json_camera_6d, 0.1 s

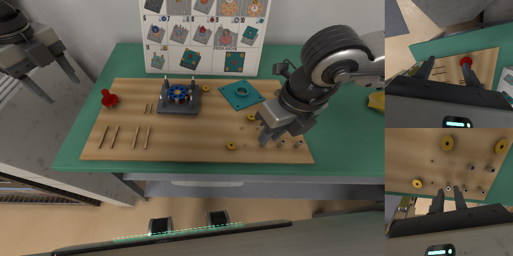R 187 22 386, 0 56 83, 95 -27 18, 24. L -317 -97 383, -1 56 83, 44 -74 51, 67. Base. Head -6 56. Camera 391, 0 -56 -83
{"right": {"position": [0.187, 0.022, 0.386], "rotation": [-0.322, -0.783, 0.533, 0.947, -0.265, 0.182], "gripper": 0.024}, "left": {"position": [-0.317, -0.097, 0.383], "rotation": [-0.899, -0.366, 0.241, 0.439, -0.743, 0.505], "gripper": 0.067}, "base": [0.000, 0.000, 0.000], "head": [-0.106, 0.977]}

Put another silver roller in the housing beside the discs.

{"right": {"position": [0.185, 0.026, 0.394], "rotation": [-0.319, -0.783, 0.534, 0.948, -0.263, 0.180], "gripper": 0.024}, "left": {"position": [-0.317, -0.097, 0.383], "rotation": [-0.899, -0.366, 0.241, 0.439, -0.743, 0.505], "gripper": 0.067}, "base": [0.000, 0.000, 0.000], "head": [-0.107, 0.977]}
